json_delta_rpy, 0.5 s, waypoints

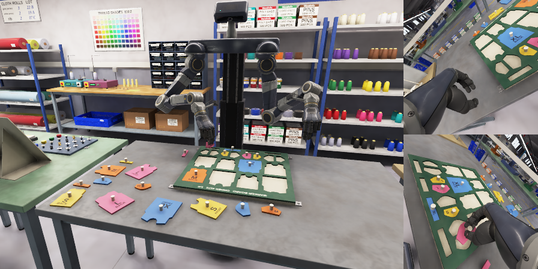R 415 -38 76, -2 8 -100, 79 61 3, 4, tips 15 35 124, 24 54 126, 7 55 126, -10 42 59, -22 41 53. L 342 420 118, 0 0 -100, -100 0 0, 21, tips 15 -28 125, 23 -65 125, 6 -65 125, -10 -41 66, -21 -39 60. Base. Camera 1535 224 513, -91 -25 -33, -26 97 -1

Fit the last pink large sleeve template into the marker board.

{"right": {"position": {"x": 1.1, "y": 26.5, "z": -15.7}, "rotation": {"roll": -0.1, "pitch": 0.0, "yaw": -7.1}, "grip": 0.00, "thumb": {"thumb_x": 1.2, "thumb_y": 7.4, "thumb_z": -2.1}, "index": {"index_x": -1.2, "index_y": -4.2, "index_z": -1.2}, "middle": {"middle_x": -0.3, "middle_y": -3.6, "middle_z": -1.4}, "ring": {"ring_x": -0.1, "ring_y": 0.2, "ring_z": -0.1}, "little": {"little_x": 0.5, "little_y": -0.8, "little_z": 0.4}}, "left": {"position": {"x": 0.0, "y": -0.1, "z": -0.1}, "thumb": {"thumb_x": 0.0, "thumb_y": -0.5, "thumb_z": -0.5}, "index": {"index_x": 0.0, "index_y": 0.8, "index_z": 0.0}, "middle": {"middle_x": 0.0, "middle_y": 0.6, "middle_z": -0.4}, "ring": {"ring_x": 0.0, "ring_y": -0.1, "ring_z": -0.2}, "little": {"little_x": 0.5, "little_y": 0.1, "little_z": -0.3}}, "base": {"forward": 0.0, "left": -0.1, "turn_left": 0.0}}
